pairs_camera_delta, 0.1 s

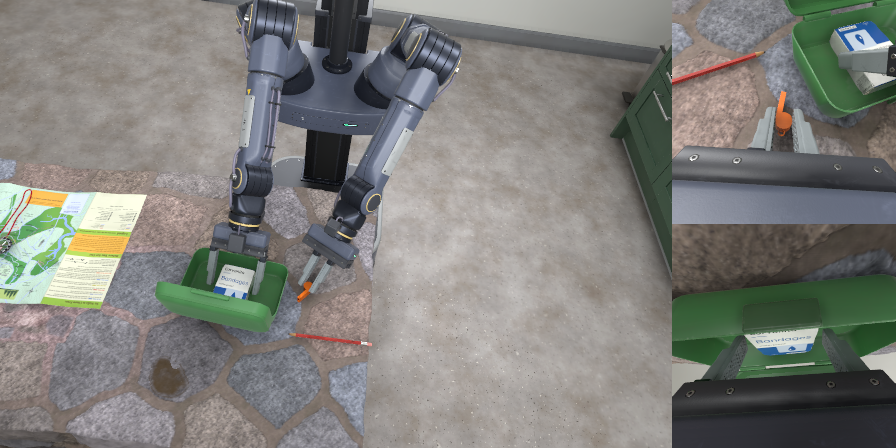R -217 125 1118, -20 97 16, 98 21 -5, 88. L -59 129 1146, -50 86 12, -81 -51 29, 19. Camera 1010, 10 -61 -79

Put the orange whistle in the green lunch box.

R: position x=+3 y=-27 z=-22 rotation rx=-1.7 ry=+5.2 rz=+0.2 | L: position x=+0 y=+0 z=+0 rotation rx=-0.1 ry=+0.0 rz=+0.0 grip=-10
